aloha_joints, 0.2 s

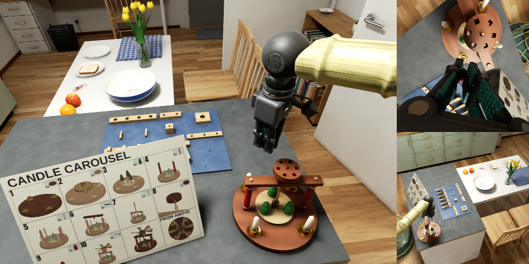R joints 139 72 41 123 100 80 1, 580 -401 250, 1 0 -100, -69 73 -1, 11. Torso joints 742. Base. Camera 158 -214 698, 73 -3 -69, -8 -100 -4
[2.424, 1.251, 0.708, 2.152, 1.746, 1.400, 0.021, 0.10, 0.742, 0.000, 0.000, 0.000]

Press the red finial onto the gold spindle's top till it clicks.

[2.510, 1.369, 0.691, 2.204, 1.729, 1.511, 0.031, 0.06, 0.742, 0.000, 0.000, 0.000]
